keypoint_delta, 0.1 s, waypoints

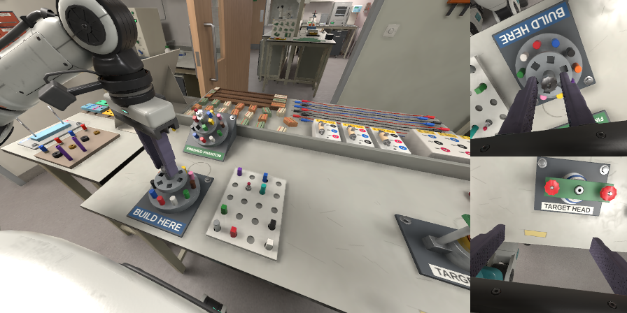R 399 178 48, 0 100 0, 93 0 -36, 128. L -164 271 256, 0 100 0, -83 0 55, 34. Base. Head 21 43. Camera 381, 0 68 73, 100 0 0

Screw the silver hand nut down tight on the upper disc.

R500500501 L500499500491500476509500524 B500500500 E502500
